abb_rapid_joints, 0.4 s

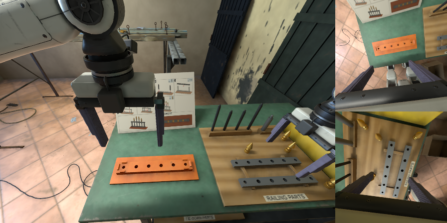R joints 73 78 -69 101 -88 93 -72, 415 -420 116, 0 9 -100, -100 -9 -1, 128. L joints 107 29 -79 110 111 -103 85, 362 86 270, 0 0 -100, 0 -100 0, 128. Torso joints 345. Base. Camera 156 -1 526, 78 -1 -63, -1 -100 0
T_ROB_R: MoveAbsJ [72.6,77.8,-69.2,101.2,-87.9,92.6,-72.4], vmax, fine, tool0;
T_ROB_R: g_MoveTo 128.0;
T_ROB_L: MoveAbsJ [107.0,28.9,-78.6,109.9,111.1,-102.8,84.8], vmax, fine, tool0;
T_ROB_L: g_MoveTo 128.0;
Set_torso [345.3];
Set_base [0.0,0.0,0.0];

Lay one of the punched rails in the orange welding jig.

T_ROB_R: MoveAbsJ [80.5,72.9,-77.2,100.2,-91.1,93.9,-65.8], vmax, fine, tool0;
T_ROB_L: MoveAbsJ [107.1,28.9,-78.6,109.7,111.3,-102.9,84.8], vmax, fine, tool0;
Set_torso [344.2];
